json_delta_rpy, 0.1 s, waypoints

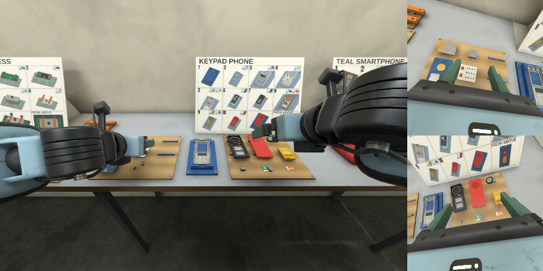R 551 -193 115, 75 0 -66, 0 -100 0, 110. L 595 200 51, 82 -2 -58, -2 -100 0, 62. Base. Head 0 35. Camera 263 0 315, 82 0 -58, 0 -100 0

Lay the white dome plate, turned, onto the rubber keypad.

{"right": {"position": {"x": 0.9, "y": -0.7, "z": -0.5}, "rotation": {"roll": -0.1, "pitch": 0.1, "yaw": -0.1}}, "left": {"position": {"x": 2.2, "y": 12.5, "z": -7.8}, "rotation": {"roll": 0.0, "pitch": 0.0, "yaw": 0.1}}, "base": {"forward": -0.1, "left": -0.2, "turn_left": 0.0}, "head": {"pan": -0.1, "tilt": 0.0}}
